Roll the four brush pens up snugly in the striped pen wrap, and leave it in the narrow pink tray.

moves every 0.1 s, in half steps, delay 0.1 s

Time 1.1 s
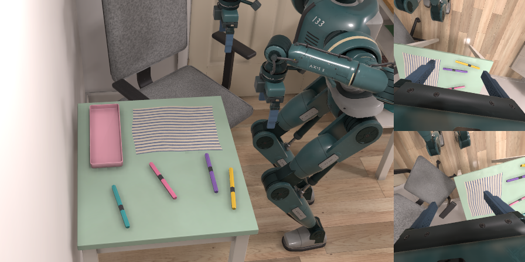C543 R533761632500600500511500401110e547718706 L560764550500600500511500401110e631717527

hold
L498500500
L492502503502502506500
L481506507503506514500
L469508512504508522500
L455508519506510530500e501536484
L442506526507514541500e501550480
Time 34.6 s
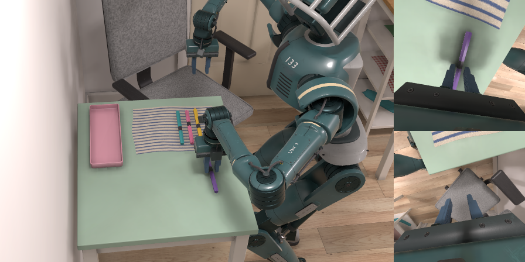C543 R516811655500600500401500487036e552742719 L524822545500600500598500518021e553761476

L500508500
hold
hold
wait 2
L500500500500500500474
hold
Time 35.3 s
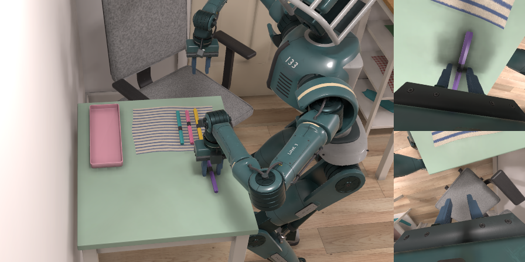C543 R516811655500600500401500487036e552742719 L524825545500600500598500518034e553763476

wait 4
L500500500500500500494
hold
hold
hold
L500486500
L500462500
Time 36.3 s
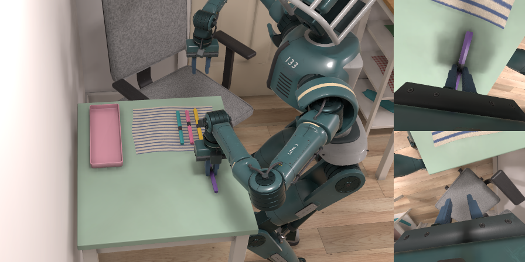C543 R516811655500600500401500487036e552742719 L524825545500600500598500518013e553763476

L499450518e481476513
L499456546498502500500e456478531
L497470574
L496486592500502500500
L495496600500504500500
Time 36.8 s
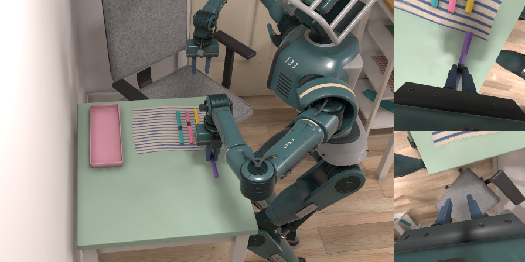C543 R516811655500600500401500487036e552742719 L524814557499600500599501517013e540758487

L495500602500504500500
L495500602502504500500
L497500600
L497500598502502500500
L495504596500504500500
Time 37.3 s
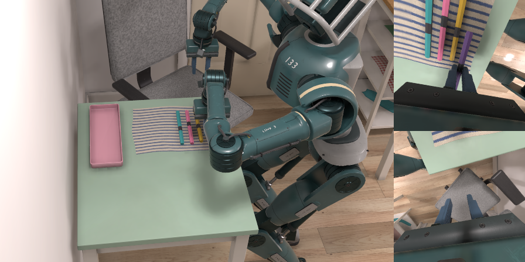C543 R516811655500600500401500487036e552742719 L523814585500600500599500514013e525760512

L497516576
L499536544
L499536518502500502500
L500518506
L500504500
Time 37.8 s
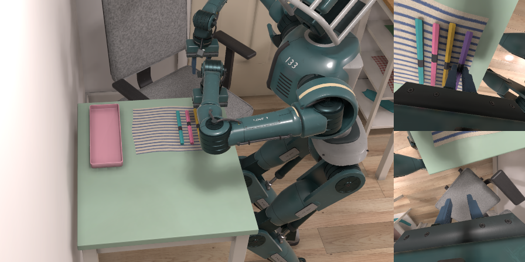C543 R516811655500600500401500487036e552742719 L522820599500600500599500512013e523764524

hold
hold
L500500500
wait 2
L500516500
L500528500500498500500e502510500
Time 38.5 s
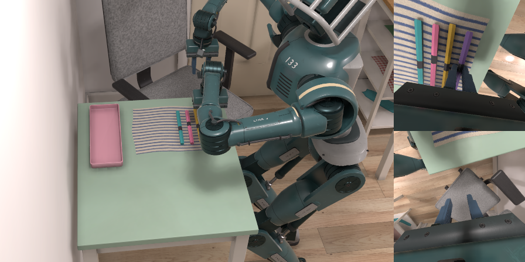C543 R516811655500600500401500487036e552742719 L522820599500600500599500512013e523764523

L500522500e500502500
Le500498500
hold
hold
R500500500500500500492 L500500500500500500510
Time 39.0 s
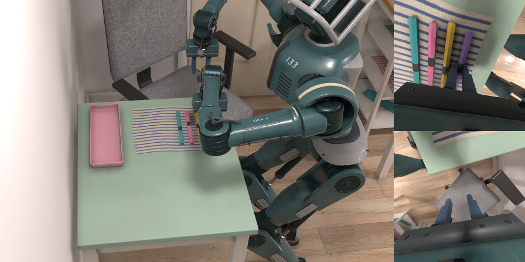C543 R516811655500600500401500487036e552742719 L522824599500600500599500513013e523765524

L500500500500500500509
hold
hold
R500502496 L500496500
R508508474498496500500 L500476498
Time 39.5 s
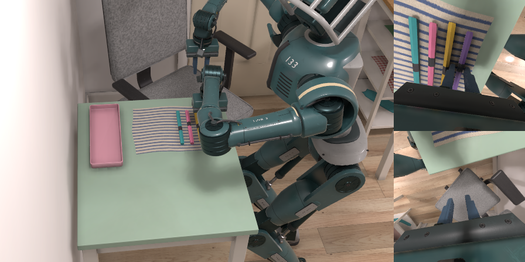C543 R516811655500600500401500487028e552742719 L522824599500600500599500513022e523765524

R516514447496490498500 L503458492500498500500
R521520429496486498500 L512464467502492500500
R525522422496484500500 L522480439506486500500
R526522418494484500500 L529496424508482501500
R526522420494486500500e442498442 L532506420506480502500
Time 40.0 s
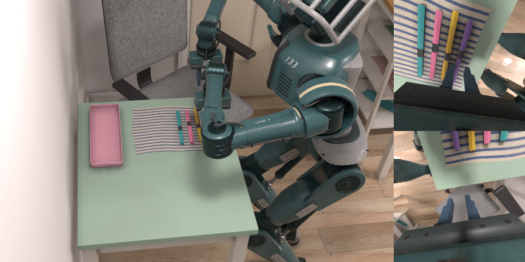C543 R520815641501600498402500478028e542742712 L525817592499600502598500519022e524762515

R523520425494486500500 L529510428504482500500
R518516437496488500500 L524508442504486500500
R511510463 L512504467502492500500
R505504488498498498500 L505502488
hold
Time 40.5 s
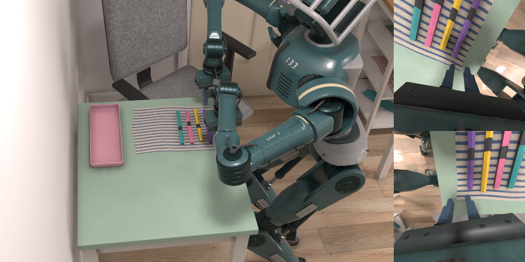C543 R526820623502600494405500467028e529743698 L531819575497600507594500533022e534763496

L500500500500500500500
hold
hold
hold
R498516500 L500516500500500500506
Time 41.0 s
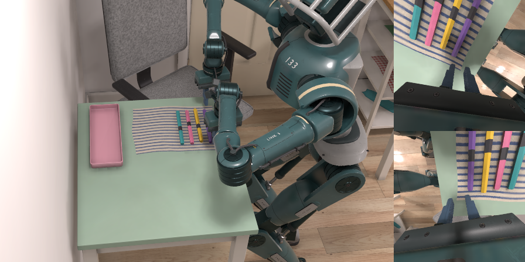C543 R526820623503600494406500467028e529743698 L531819575497600507594500533022e534763496

R496530500 L500532498
R498532500500498500500 L498532498
R500522500 L498524500
R500512500 L500514500
hold
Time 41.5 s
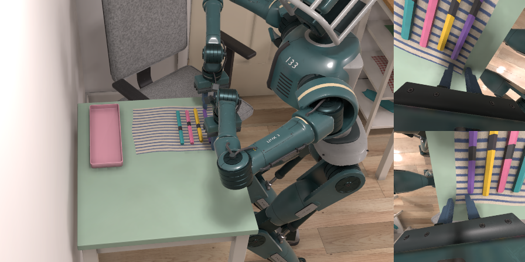C543 R525825623502600493406499466027e528745698 L531825575497600507594501533028e535767496

hold
R502512500500500498473 L500508500500500498472
hold
hold
hold
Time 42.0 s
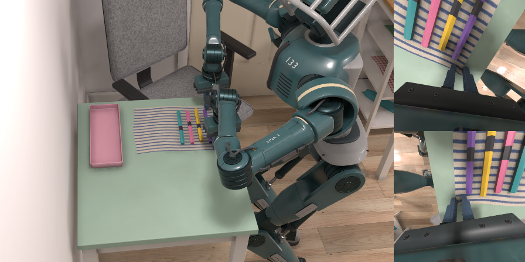C543 R524825622501600493406499466008e528745697 L530825574496600507594501533013e535767496

hold
hold
hold
hold
hold
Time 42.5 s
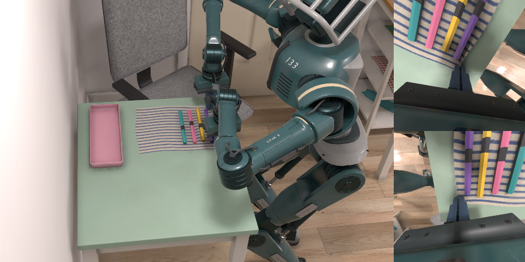C543 R525825622501600493406499466002e528745697 L531825575497600507595501533002e535767496

hold
hold
hold
R500492502 L498488498
R496472502 L492470497500498498500
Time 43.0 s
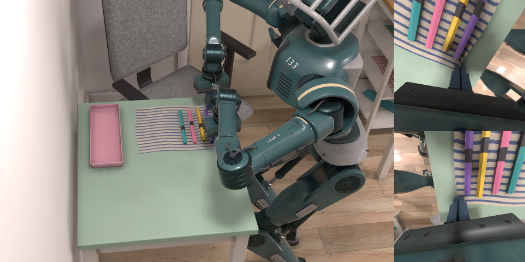C543 R525825622502600493406499466002e528745697 L531824575497600507595501533002e535767496

R480460499 L478460496
R470462498500502500500 L468464496
R460472497e499480492 L458476495
R454484497 L452486495
R450494495 L450496493
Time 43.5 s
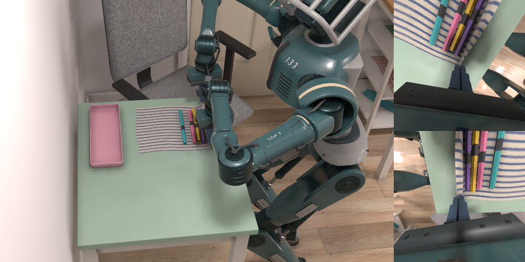C543 R516816622502600493406500467002e528741697 L522816574498600507594500533002e534761495

R450504495 L450504493
R450510495 L452512493
R454516495 L456516495
R460522495 L464522494
R468526498 L470524494
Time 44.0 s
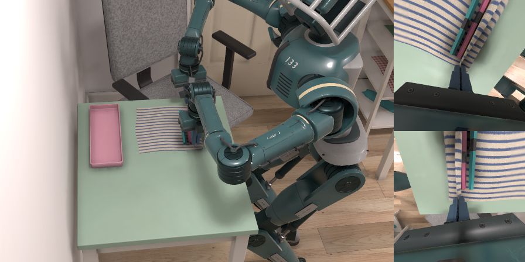C543 R505818620503600493406500467002e526742694 L510818572498600507594500533002e534762496

R482518499 L484518497
hold
L500502500
hold
R500500502
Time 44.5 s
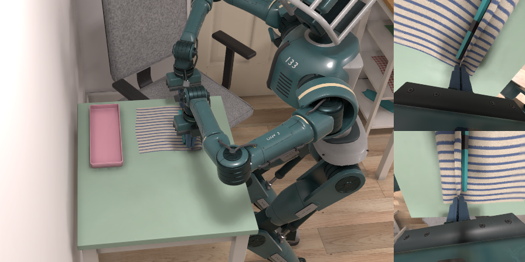C543 R501821620502600493406500467002e524745692 L507821572497600507594500533002e533764497

hold
R500500500502500500526 L500500498498500500526
hold
R500500500
hold
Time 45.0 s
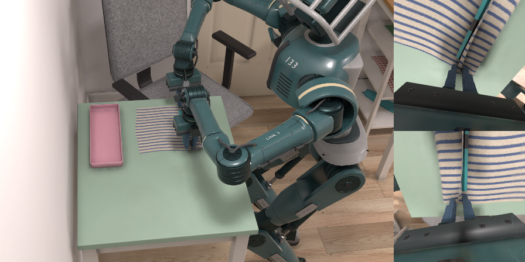C543 R501821620502600494406500467021e524744691 L507821571497600506594500534019e533763497

hold
hold
R496500500 L496500500
R478496496 L480496499
R458494493 L458492495
R440492492 L440490492
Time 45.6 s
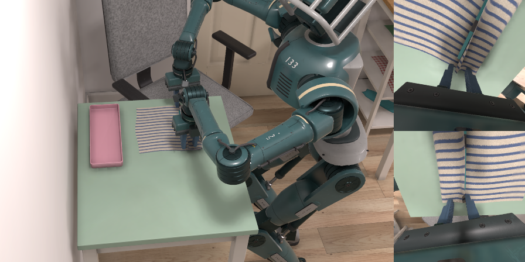C543 R499821620502600494406500467028e524745691 L505821571497600506594501533028e533763497

R428490491 L429490489
R419488488e481498461 L419488488e485484521
R415488486e479502452 L413488488
R413494488e480508448 L413494488
R416504490 L417504488
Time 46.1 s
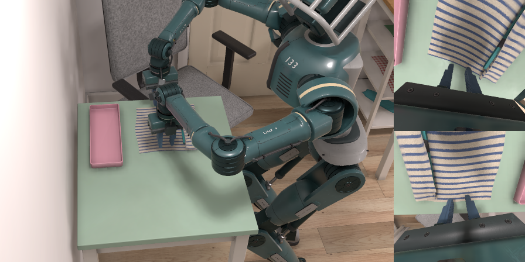C543 R480818617503600494406500467028e519745681 L485818569498600506594500533028e529760503

R426508491 L427508489
R442508492 L442506492
R466504496 L466504496
R488502499
hold
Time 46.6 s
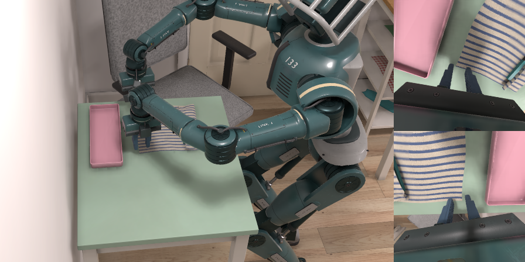C543 R462819615503600494406501467028e515749668 L468819566498600506594500534028e525761512

L502500500500500500500
hold
R500500500
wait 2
R502516504 L500516504
R504530506 L500530506
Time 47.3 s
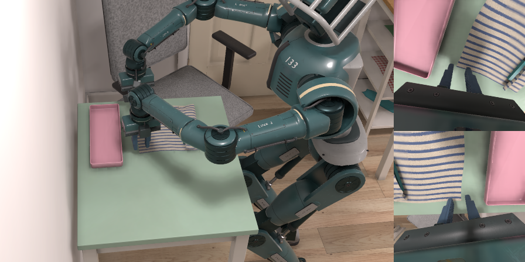C543 R462819615502600494406500467028e515749669 L468819566497600506594500533028e525761512

R504532506 L500532506
R502524502 L500524502
R500514500 L500514500
hold
hold
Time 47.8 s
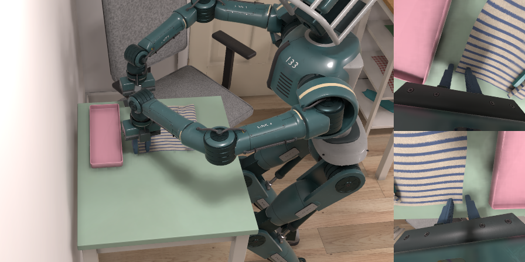C543 R463825616502600494406500467028e515752669 L468824567497600506594500533028e525763513

R500506500498500500472 L500508500500500500472
hold
hold
hold
hold
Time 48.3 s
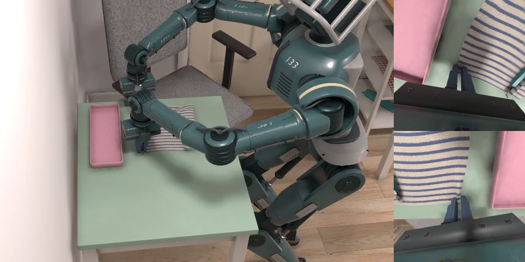C543 R463825616502600493406500467005e515752670 L468824567497600507594500533005e525763513

hold
hold
hold
hold
hold
R508482501 L508484499
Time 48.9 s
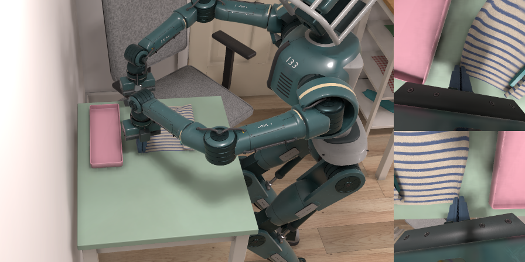C543 R463825616502600493406500467001e515752670 L468824567497600507594500533002e525763513

R522456502 L522458500
R542436503 L542436503
R558434506 L558434506
R568438507 L566438507
R574444507e523454544 L572444507
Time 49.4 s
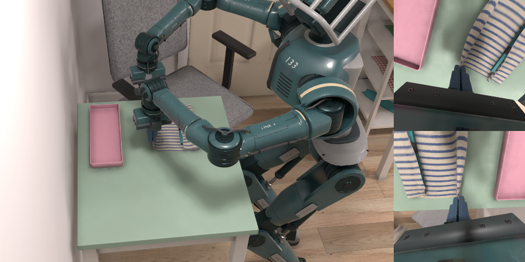C543 R473812617501600493406499467001e518745677 L478811568497600506594501533002e527758507

R578450507e525458542 L578450507
R582458510 L582458510
R586466510 L585466512
R588472510 L587472512
R590480510 L590480510
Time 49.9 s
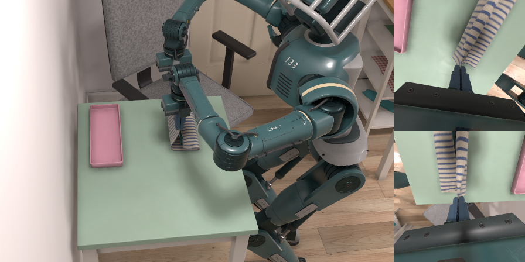C543 R495800619502600493406499467001e525736690 L500800571497600506594501533002e531753499

R589492512 L589492512
R587510512 L587510512
R582530510e515502521 L581530512
R566552507 L568552509
R552568506 L552570508
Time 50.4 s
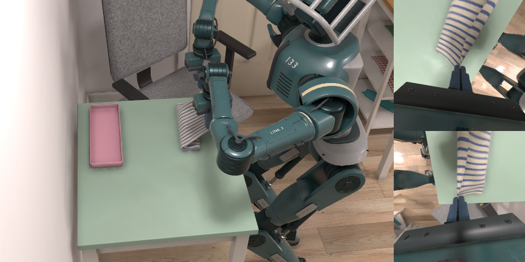C543 R519804622502600493406500467001e531735699 L525804574497600506594501533002e533755496

R536576504 L536576504
R522572504 L522572504e502532500
R512562503 L512562501
R504550500 L504550500
R500528500 L500528500
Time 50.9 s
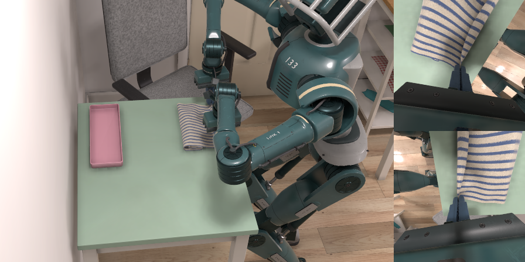C543 R525821623503600493406500467001e529743699 L531821575498600506594500533002e534762496

R500510500 L500510500
hold
hold
hold
R500500500502500500526 L500500500500500500526
hold
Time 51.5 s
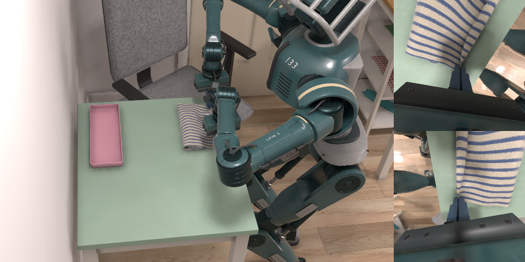C543 R525824623502600494406500467008e528745698 L531823575498600506594500533003e534764496

hold
hold
hold
hold
R494488498498500500500 L496490502502502500500
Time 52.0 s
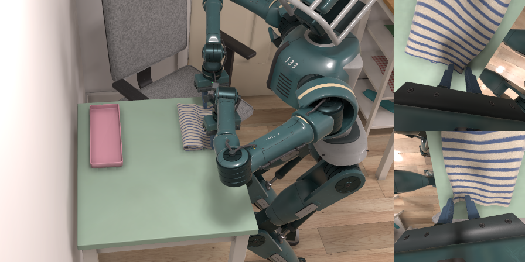C543 R525824623502600494406500467027e528745698 L530823575498600506594500533028e534764496

R488470493494502500500e508482507 L488472505506504502500
R483468483486508497500 L479468513514508503500
R478482470478514494500 L472480522522514504500
R474494464472518492500 L468494530528518506500
R475498462470520492500 L466498532530518508500
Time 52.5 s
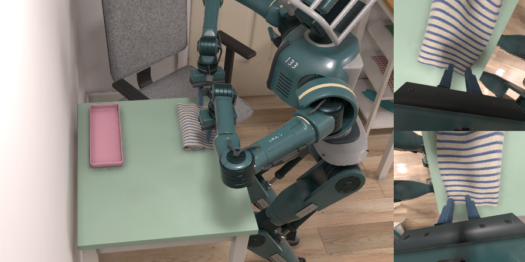C543 R521818618504598481403499474027e530743700 L525817578496598519597499525028e535763494

R476502464472518494500 L470504528528516508500
R480514473478514496500 L474514522522514506500
R475518480484510497500 L471518514516510503500
R461512487 L460512501
R451504491 L450504493
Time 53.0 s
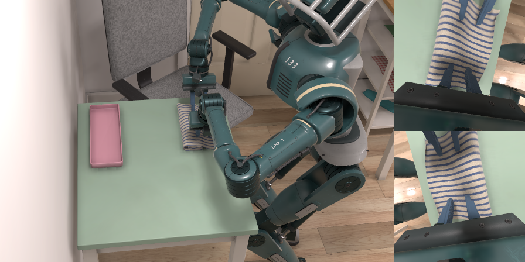C543 R514821611505592462401500487027e531750702 L517820584495592539599500513028e539768490

R446502492 L446502492
R444502492e483502479 L444502492
R444502494e484498477 L444502492e493494508
R446502494 L444504494
R446502494 L446504492
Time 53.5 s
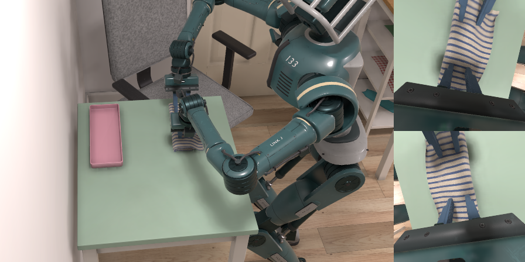C543 R499820608505592461401500487027e527751697 L502820582495592539599500513028e538767492

R444502494 L444504492
R444502492 L444504492
R446500492 L446500492
R448494494 L450496493
R468488502504498502500 L471490490494498500500
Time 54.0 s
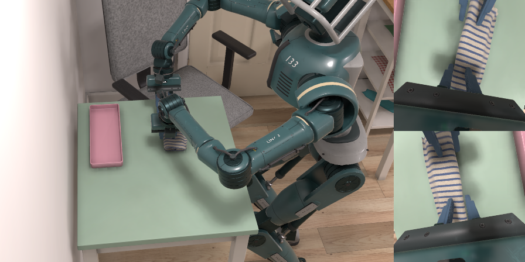C543 R484820607505592462401500487027e523753690 L487819580495592539599500513028e534767497

R499478514514494503500 L503480484486494499500
R524480528522488506500 L529478480478490496500
R536490535528486506500 L542490475470486494500
R539498541532486506500 L546498471468484494500
R539500541534486506500e502464496 L548500471468484494500
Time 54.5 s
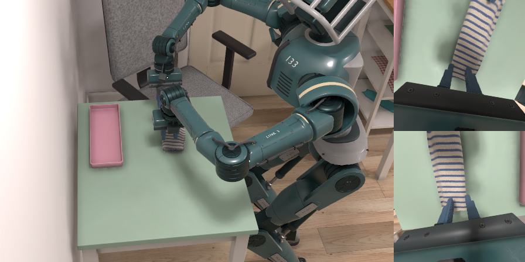C543 R487817613504598479402500479027e522748688 L492816575496598521598500522028e532762498

R530500530526488506500e500470494 L538498477474488494500e492480505
R513500515 Le496484504
L504500498
hold
L500500500500500500500
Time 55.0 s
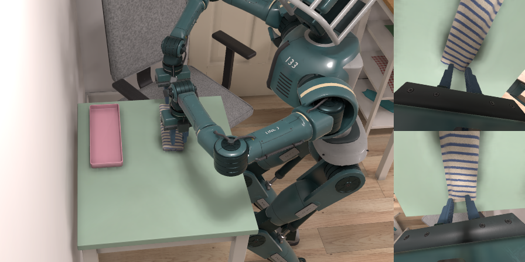C543 R492817618502600493404500472027e523742688 L498816571498600507596500528028e531758499

hold
hold
R508512505500500500519 L502514500500500500519
R513524509 L506526500
R510528507 L506530502
R504526500 L504526502
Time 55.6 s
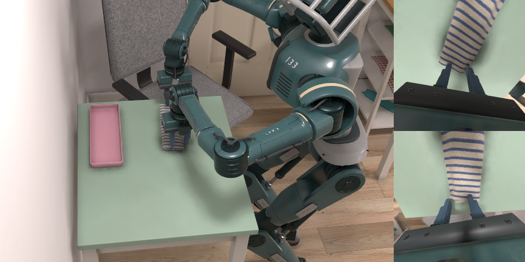C543 R494821619502600493404500472046e523744689 L499820571498600507596500528046e531760499

R502526498 L500524502
R500524498 L500522502
R500514498 L500514502
hold
hold
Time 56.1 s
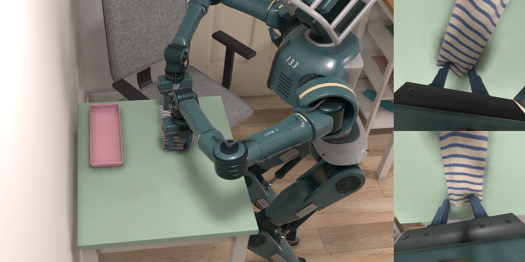C543 R494825619501600493404499472046e522746688 L499824572497600507596501528047e531762500

R502506500502500498490 L500506498500500498460
R502506500502500498490 L500506498500500498460
R502506502500500498490 L500506500498500498460
R502506502500500498490 L502506500498500498490
R502506502500500498490 L502506498500500498490
R502506502502500498490 L502506498500500498490
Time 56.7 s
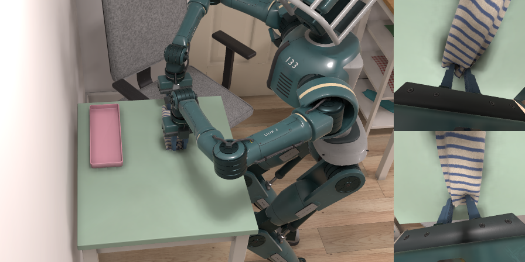C543 R494825618501600493404499472024e522746688 L499824572497600507596501528020e531762500

R502506502502500498490 L502506498500500498491
R502506502502500498491 L502506498498500498495
R502506502500500498493 L500506498498500500495
L500506498500500500495
hold
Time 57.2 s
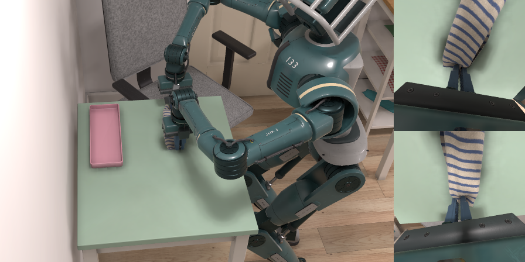C543 R494825618501600493404499472007e522746688 L499824572497600507596501528004e531762500

R502506502502500498500
L500508498498500498500
hold
hold
hold
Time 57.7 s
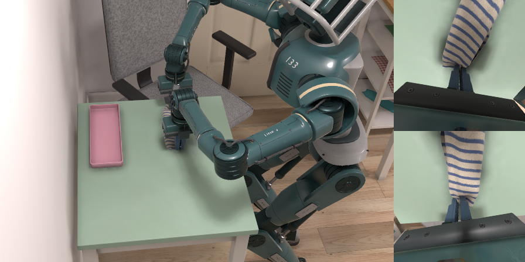C543 R494825618501600493404499472007e522746688 L499824572497600507596501528004e531762500

hold
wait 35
R492490501 L490490497
R484472499 L482472497
R478460496500500500495 L478460496
R478456494 L480456499
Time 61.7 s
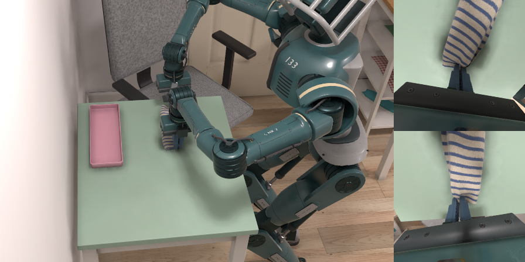C543 R492821618502600493404500472005e522744687 L496820572498600507596500528004e531760501

R478454494 L478454498
R478452496 L478452498
R478450496 L478450498
R480454497 L480454499
R488472497 L488472499
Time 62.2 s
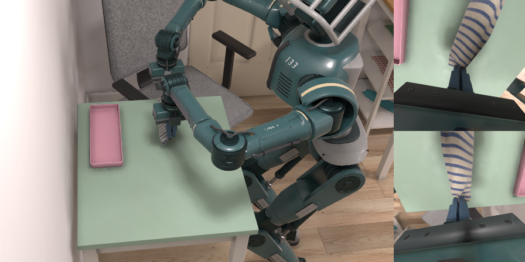C543 R486808617502600493404500472002e522739685 L491807571498600507596500528004e529754502

R496490500 L496490498
hold
L500500500
hold
hold
